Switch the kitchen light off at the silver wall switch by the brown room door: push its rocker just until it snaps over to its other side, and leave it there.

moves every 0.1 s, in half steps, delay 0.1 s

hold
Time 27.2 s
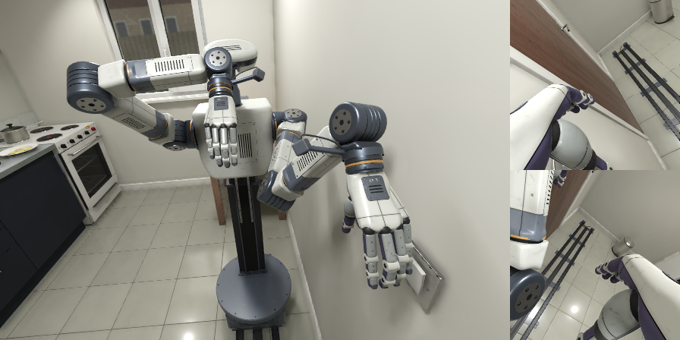C528 R479560395500600500505500400096t515488623i521606624m504606625r487607622l472604602e395518408 L537583328500600500494500600096t515512623i521394624m504394625r487393622l472396602e507594396

Le512506498
Le528516497
Le540522497
Le542520497
hold
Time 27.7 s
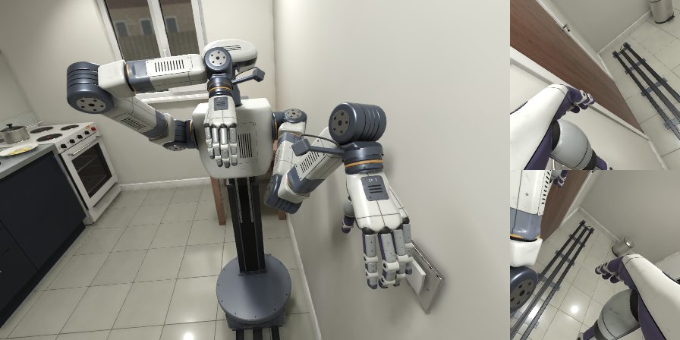C528 R479560395500600500505500400096t515488623i521606624m504606625r487607622l472604602e395517408 L537583328500600500494500600096t515512623i521394624m504394625r487393622l472396602e514597396

hold
hold
B499500499
B491500490
B477500475
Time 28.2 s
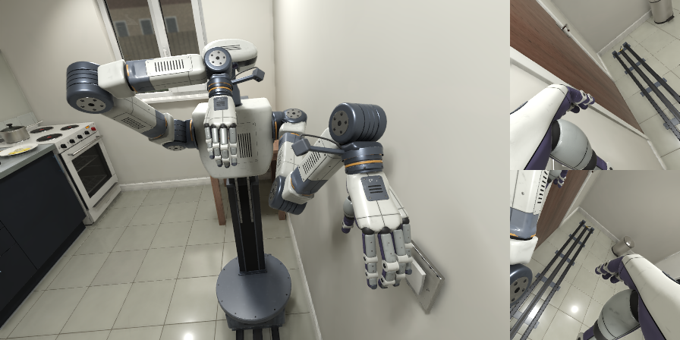C528 R478561395500600500504500400096t515488623i521606624m504606625r487607622l472604602e394517410 L536583328500600500495500600096t515512623i521394624m504394625r487393622l472396602e514598397

B461500458
B448500446
B443498440
B445495441
B455493449
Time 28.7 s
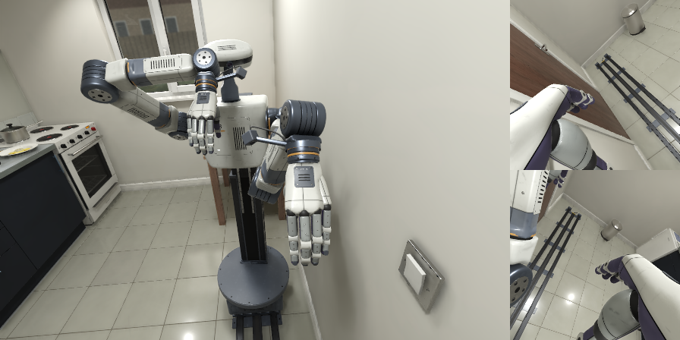C528 R459560423500600500486500401096t515488623i521606624m504606625r487607622l472604602e379517450 L504582346500600500514500599096t515512623i521394624m504394625r487393622l472396602e495598415

B468494464
B484497482
hold
hold
hold
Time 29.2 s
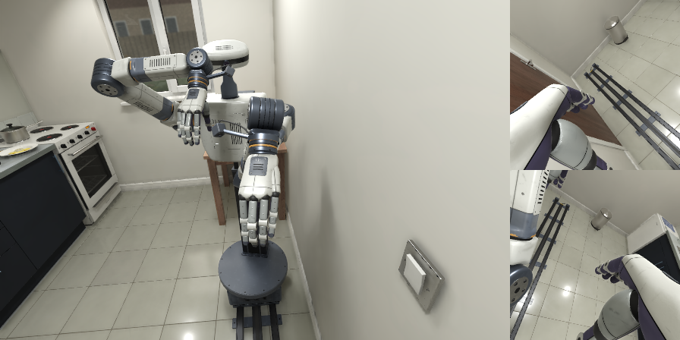C528 R453560431500600500480500402096t515488623i521606624m504606625r487607622l472604602e375517465 L493583352500600500520500598096t515512623i521394624m504394625r487393622l472396602e488598423

hold
hold
hold
hold
hold
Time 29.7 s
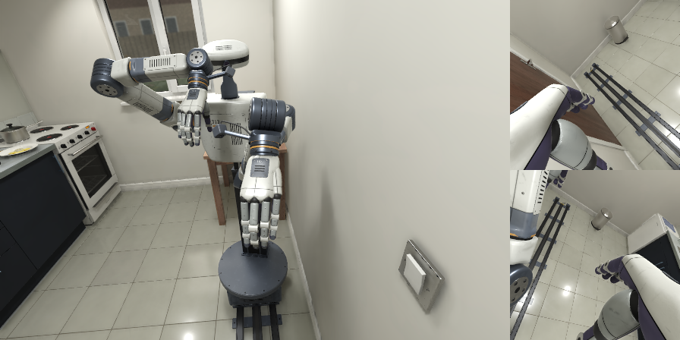C528 R453560431500600500480500402096t515488623i521606624m504606625r487607622l472604602e375517465 L493582352500600500520500598096t515512623i521394624m504394625r487393622l472396602e488598422

hold
hold
hold
Lt511493502i500495498m500498500
Lt543468499i502485493m500490498r499495498l499499499
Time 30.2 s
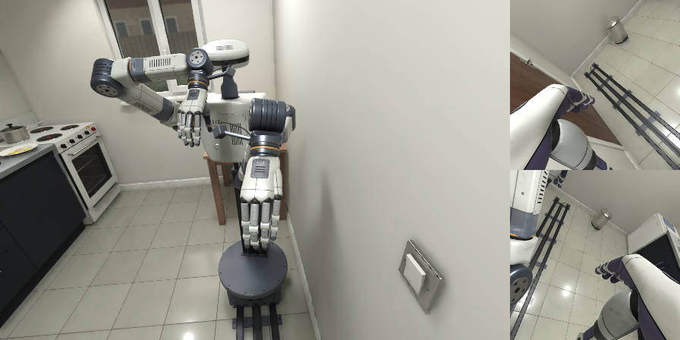C528 R453560431500600500480500402096t515488623i521606624m504606625r487607622l472604602e375517465 L492583352500600500520500598096t517511624i521393624m504393625r487393622l472396602e488598423

Lt559437483i504470481m500476494r498486495l496494496
Lt544415463i505471479m500462483r497472485l492487490
Lt500414453i504477479m500466480r496470481l491485487
Lt483445467i502490489m500483488r497480484l492488488
Lt483477487i501497496m501492492r498493494l495493492
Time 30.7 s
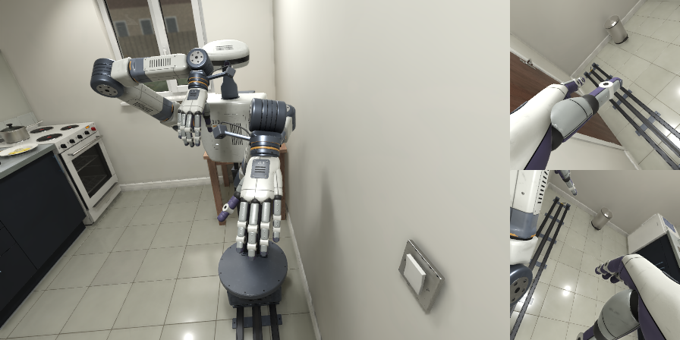C528 R453560431500600500480500402096t515488623i521606624m504606625r487607622l472604602e375517465 L493583352500600500520500598035t568404578i526359600m504351606r483358602l463383593e488598422

Lt493496499i498505505m500501500r500499498
Lt495509507i492530522m499527516r501517512l499500499
Lt489523512i491563526m500580515r503564516l503531514
Lt480536509i494573517m502599477r506595486l512569503
Lt469544498i498555503m503573456r506577452l515574472
